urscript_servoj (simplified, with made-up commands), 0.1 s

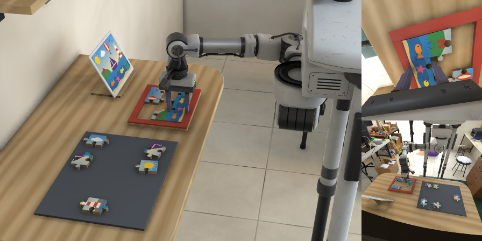R joints 94 88 -88 108 -91 93 -73, 606 -313 31, 0 0 -100, 100 -6 0, 48. Torso joints 617. Base. Camera 312 1278 1030, 15 -83 -54, -99 -17 -2
servoj([1.6452, 1.5355, -1.5282, 1.8791, -1.5907, 1.6243, -1.2798])
rq_move(143)
set_torso([0.617])
set_base([0.000, 0.000, 0.0000])

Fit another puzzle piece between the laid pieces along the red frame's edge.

servoj([1.6464, 1.5344, -1.5273, 1.8784, -1.5887, 1.6238, -1.2844])
rq_move(108)
